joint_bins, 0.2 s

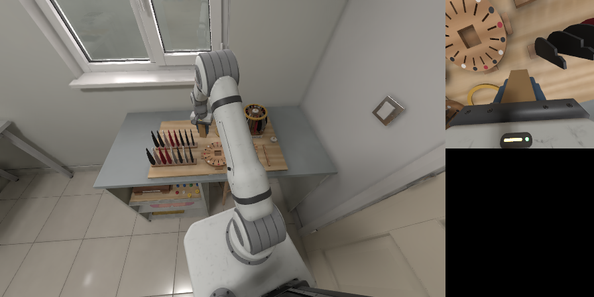R joints 0 45 93 1 42 30, 649 2 95, 1 1 -100, 50 86 1, 39. Torso joints 516. Base. Head -20 52. Camera -6 124 760, 58 -22 -78, -35 -94 0

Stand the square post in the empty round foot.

133 111 163 129 108 105 86 128 128 128 128 128 128
